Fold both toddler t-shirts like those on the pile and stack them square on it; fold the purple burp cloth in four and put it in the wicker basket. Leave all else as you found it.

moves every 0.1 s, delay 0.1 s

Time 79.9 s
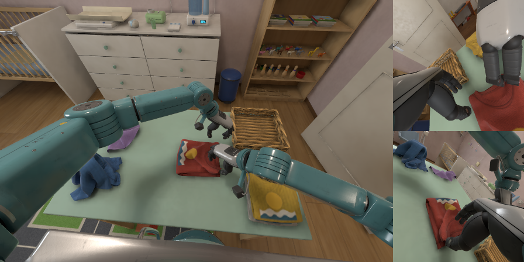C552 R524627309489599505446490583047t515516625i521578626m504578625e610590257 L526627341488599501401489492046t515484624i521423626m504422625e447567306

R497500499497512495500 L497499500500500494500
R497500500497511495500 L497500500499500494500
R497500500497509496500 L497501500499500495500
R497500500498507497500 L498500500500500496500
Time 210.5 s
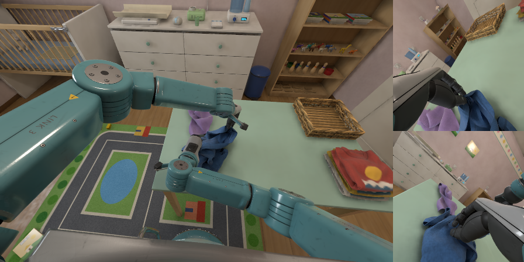C552 R504636330513593535533462587001t515537624i521556625m504551626e559602267 L540622351500600500445500417000t515461625i522447626m505450625e461548309

Rt500505500i500495500
Rt500507500i500495499
Rt500507499i500495498
Rt500507499i500497499
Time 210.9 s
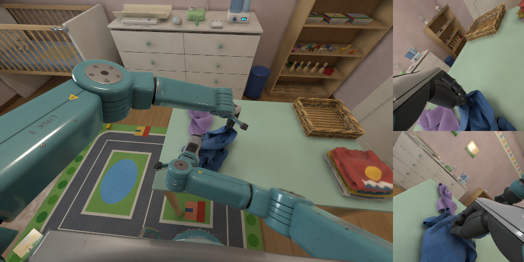C552 R504636330513593535533462587000t515539626i521551626m503549627e559602267 L540622351500600500445500417000t515461625i522447626m505450625e461548309

Rt500510496i499494498m501494497
Rt501517493i498490496m501492495
Rt502522490i498486494m501490494
Rm501491495
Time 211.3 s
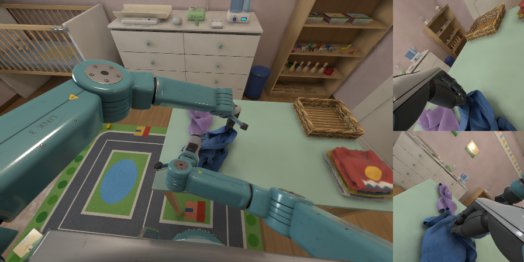C552 R504636330513593535533462587000t516541625i521550625m504549627e559602267 L540622351500600500445500417000t515461625i522447626m505450625e461548309

Rt502521492
R500500501t502520492
hold
hold
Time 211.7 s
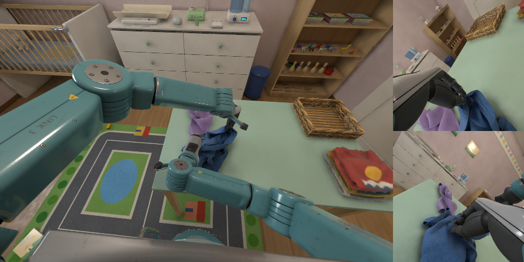C552 R504636330513593535533462587000t515542625i520550625m503548626e559602267 L540622351500600500445500417000t515461625i522447626m505450625e461548309

R501499501
hold
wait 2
R500500501
hold
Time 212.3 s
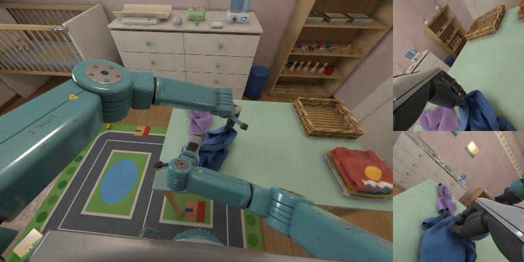C552 R504636330513593535533463587000t515542625i520550625m503548626e559602267 L540622351500600500445500417000t515461625i522447626m505450625e461548309

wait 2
R500500501
hold
R501499501
hold
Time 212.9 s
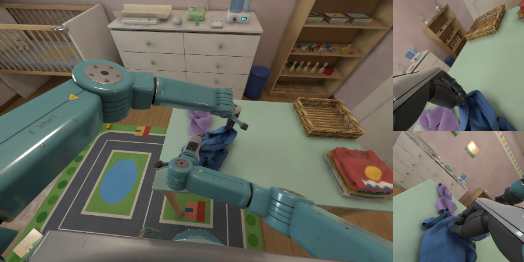C552 R504636331513593535533463587000t515542625i520550625m503548626e559602267 L540622351500600500445500417000t515461625i522447626m505450625e461548309

hold
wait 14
Rt501514494i500492496m501497497
Rt500497499i501507501m501511500
R499500499t500480501i501520501m501523500
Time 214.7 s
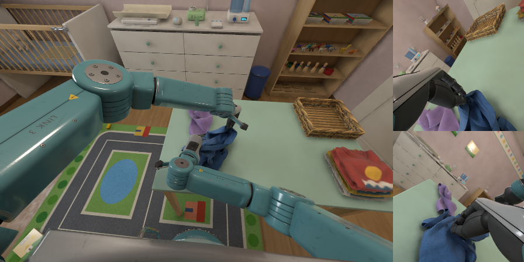C552 R504636331513593535533463587000t515542624i520551625m503549626e559602267 L540622351500600500445500417000t515461625i522447626m505450625e461548309

Rt500478500i500522500m501520500
R500500500t500480500i500518499m501515499
Rm500509499
hold
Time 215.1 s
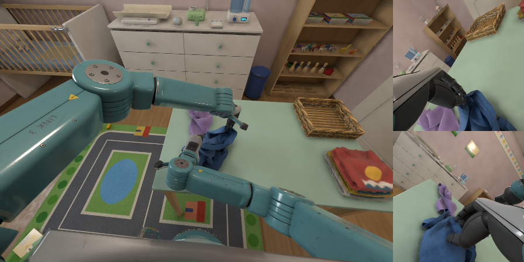C552 R504636331513593535533462587036t515521625i521573625m504571625e559602267 L540622351500600500445500417000t515461625i522447626m505450625e461548309

hold
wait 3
R500500499
R499500499
R499500499
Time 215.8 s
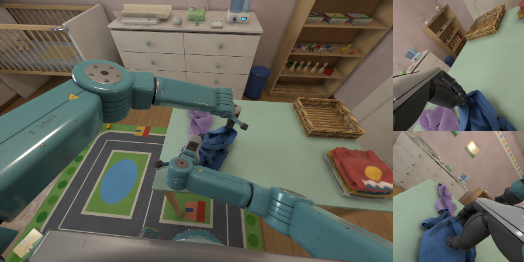C552 R504636331513593535533462587042t515518624i521575625m504575625e559602267 L540622351500600500445500417000t515461625i522447626m505450625e461548309

R499500499
hold
R500500499
R500499498
hold
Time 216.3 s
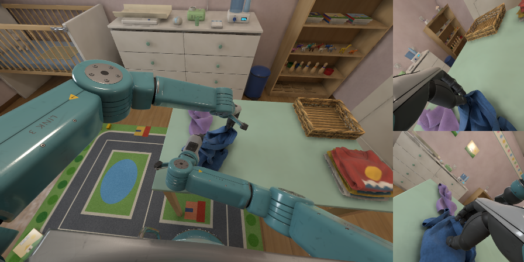C552 R504636330513593535533462587042t515518624i521575625m504575625e559602267 L540622351500600500445500417000t515461625i522447626m505450625e461548309

R499500499
hold
R499500499
hold
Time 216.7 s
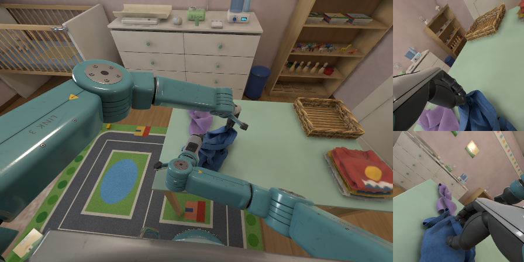C552 R504636330513593535533462587042t515518624i521575625m504575625e559602267 L540622351500600500445500417000t515461625i522447626m505450625e461548309

R499500499
R500500499
hold
hold
R500500500500501499500e499497505
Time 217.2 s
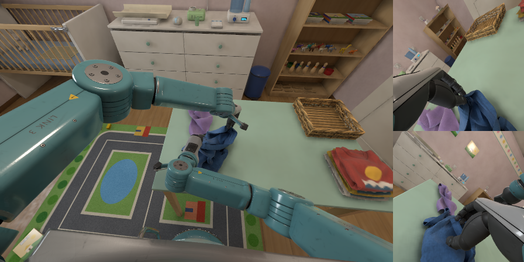C552 R504636329513593535533462587042t515518624i521575625m504575625e559602266 L540622351500600500445500417000t515461625i522447626m505450625e461548309

R499499500501503499500e497495507
R499498500502504499500e495495506
R499499499503505499500
R500500499503506498500
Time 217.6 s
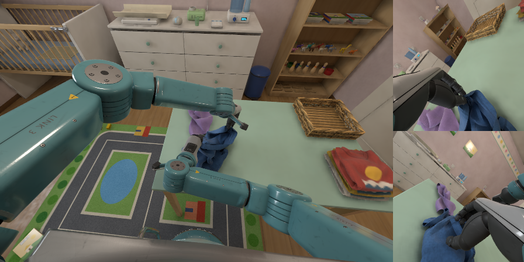C552 R503635329515592536535461585042t515518624i521575625m504575625e557601268 L540622351500600500445500417000t515461625i522447626m505450625e461548309

R500500499503506498500
R500499500504507498500e489498502
R500499500504507497500
R500500500504507497500
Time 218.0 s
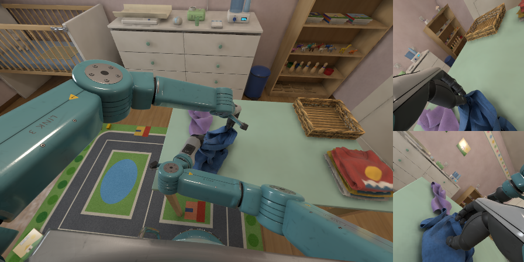C552 R504635329521590539542455579042t515518624i521575625m504575625e553600268 L540622351500600500445500417000t515461625i522447626m505450625e461548309

R500500499504507498500
R501500499504506498500
R501500500504506498500
R502500502
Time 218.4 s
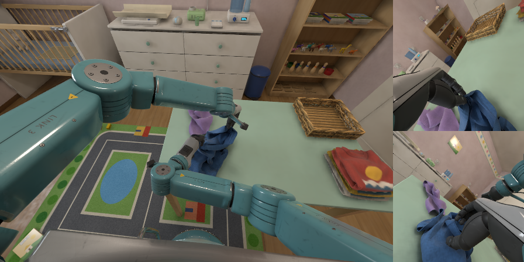C552 R504634329528586542548449572042t515518624i521575625m504575625e548599268 L540621351500600500445500417000t515461625i522447626m505450625e461548309

R504500504
R507500507
R508500509
R507500511
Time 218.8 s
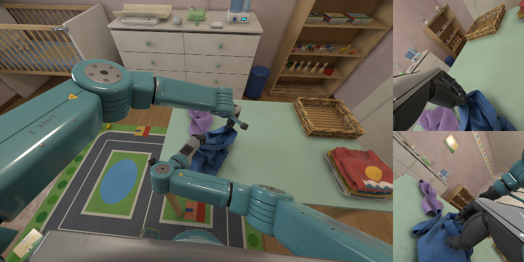C552 R506634331531585543549447569042t515518624i521575625m504575625e547599268 L540621351500600500445500417000t515461625i522447626m505450625e461548309

R507501511
R506501508
R504500505
R502500502
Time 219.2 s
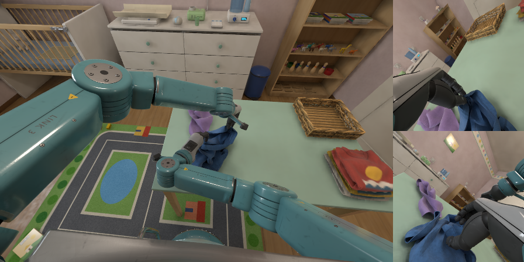C552 R509635335531585543549447569042t515518624i521575625m504575625e549598269 L540621351500600500445500417000t515461625i522447626m505450625e461548309

hold
R500500500
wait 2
R500500500499500501500e500497503
R501501501498500501500e502495506
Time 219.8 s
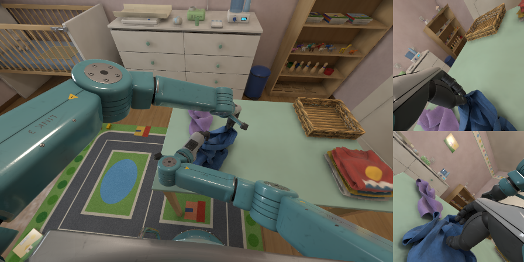C552 R509635335530585543549448569042t515518624i521575625m504575625e550598270 L540621351500600500445500417000t515461625i522447626m505450625e461548309

R501501501497500502500e503496506
R501501502495500503500e505497506
R502501502494500504500
R502502502493500505500e506496507
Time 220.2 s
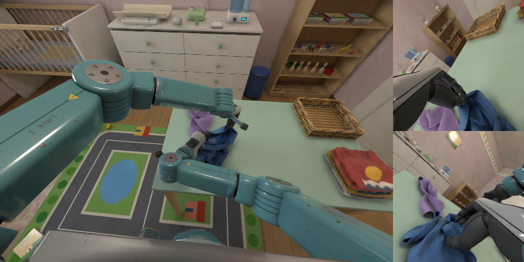C552 R510635336527589538551454572042t515518624i521575625m504575625e551597272 L540622351500600500445500417000t515461625i522447626m505450625e461548309

R501502502493500505500
R502501502493500505500e506495507
R502502502493500505500
R502502503493500505500e506494507
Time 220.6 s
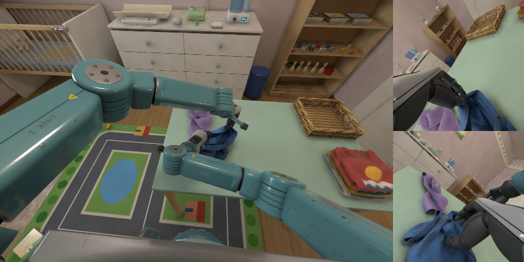C552 R510636336520594528554465576042t515518624i521575625m504575625e554595275 L540622351500600500445500417000t515461625i522447626m505450625e461548309

R501502502494500504500
R501501501495500504500e505495507
R501501501496500503500
R501500501497500502500e504495506
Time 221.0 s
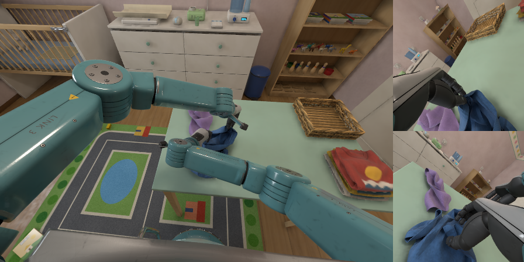C552 R510637337514597520556475579042t515518624i521575625m504575625e556593277 L540622351500600500445500417000t515461625i522447626m505450625e461548309

hold
hold
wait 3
R500501500t500506500i500496500m500496500
Re500497503
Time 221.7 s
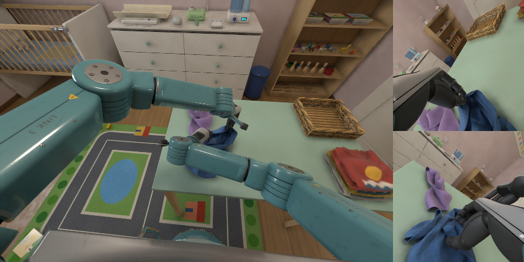C552 R511637337513597518557478579042t515518624i521575625m504575625e557592279 L540622351500600500445500417000t515461625i522447626m505450625e461548309

R499501499i500496500m500496500
Rt500504500i500496500m500496500e501495505
R499500499501500500500t500504500i500496500m500496500
R500500500t500504500i500496500m500496500e500495505
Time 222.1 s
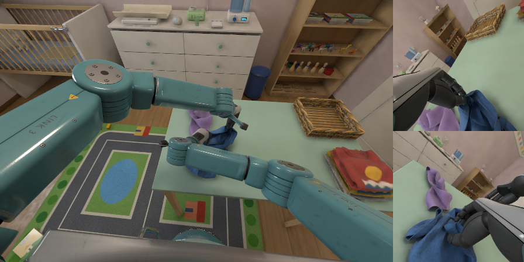C552 R510638337513597519557477579030t515525624i521569625m504570625e557591280 L540622351500600500445500417000t515461625i522447626m505450625e461548309

Rt500504500i500496500m500496500e500495505
R500501500500500499500t500504500i500496500m500496500
Rt500504500i500496500m500496500
R499500499t500504500i500496500m500496500
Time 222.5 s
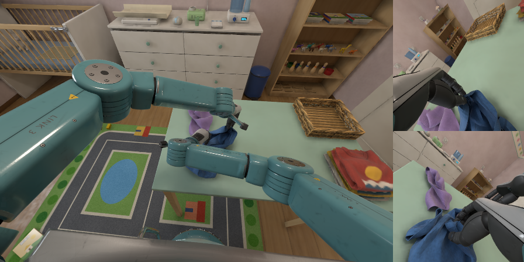C552 R510638337514597519556476579021t516529624i521564625m504565625e557589281 L540622351500600500445500417000t515461625i522447626m505450625e461548309

R499500499501500500500t500504500i500496500m500496500
R499501499t500504500i500496500m500496500
Rt500505500i500495500m500496500
Rt499505500i500495500m500495500
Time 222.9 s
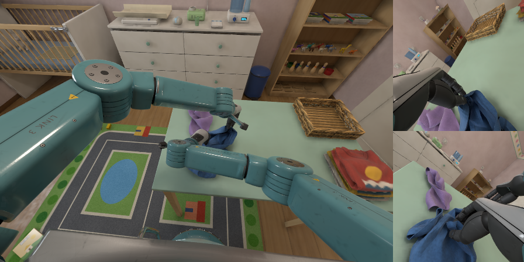C552 R510638336514597520556475579012t516534625i521560625m504561625e557589281 L540622351500600500445500417000t515461625i522447626m505450625e461548309

R499500499501500499500t499505500i500495500m500495500
R499501499t500505500i500495500m500495500
Rt500506500i500495500m500495500
Rt500506500i500494500m500495500
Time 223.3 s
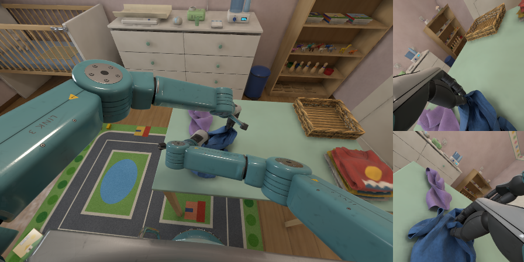C552 R510638336515597521556474579002t515538625i521555626m504556626e557589281 L540622351500600500445500417000t515461625i522447626m505450625e461548309

Rt500508499i500493498m500494499
Rt500504499i500492498m500493499
Ri500496499m500492499
Rt501511497i499494498m501496498
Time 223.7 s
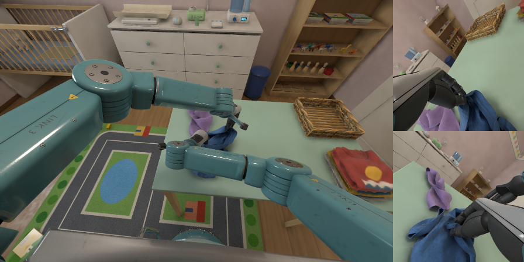C552 R510638336515597521556474579001t515537626i522552626m504553627e557589281 L540622351500600500445500417000t515461625i522447626m505450625e461548309

Rt501520494i498489496m501495496
Rt502527491i498485494m501493495
hold
hold
Rt502526490
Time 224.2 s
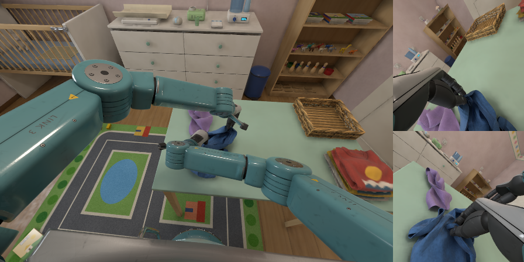C552 R510638336515597521556474579000t515538626i521552626m504553626e557589281 L540622351500600500445500417000t515461625i522447626m505450625e461548309

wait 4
R500499500
R501498498500498500500 L498497503
R502495495499496500500e510498503 L496493507
R503492492499494501500e516497504 L494488511
R504490490499491501500 L492485514
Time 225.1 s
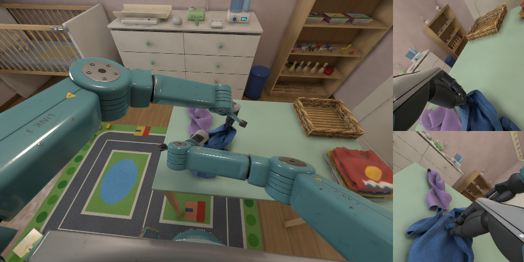C552 R510637335514597521553475581000t515538626i521552626m504553626e559589281 L538620353500600500445500417000t515461625i522447626m505450625e460547309

R507488488498489501500 L489482516
R509487487498488501500 L488481516
R511486489498488501500 L487482514
R512486492497487500500 L487482511
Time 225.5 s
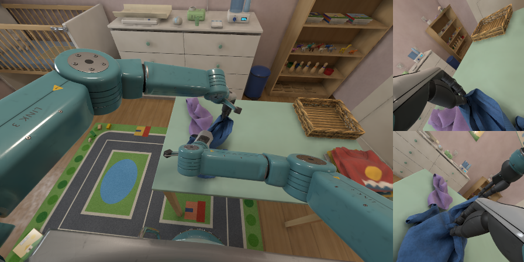C552 R513632329509597521539477589000t515538626i521552626m504553626e569588282 L534612359500600500445500417000t515461625i522447626m505450625e457543310

R514486494497487500500 L486483508500499500500
R516486496497488500500 L485485505500498500500
R519486497497488501500e534486500 L485486504500497500500
R522486497497488501500e537483498 L484487503500497500500
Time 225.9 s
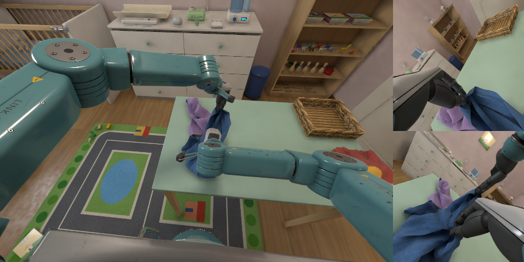C552 R519625327505598518522481596000t515538626i521552626m504553626e583585282 L528605362500600500446500416000t515461625i522447626m505450625e451539311

R525486496496488500500 L484487503499497500500
R527485496496488500500 L485487503499497500500
R527486497497488500500 L485488502500497500500
R527485498497488500500 L486489502
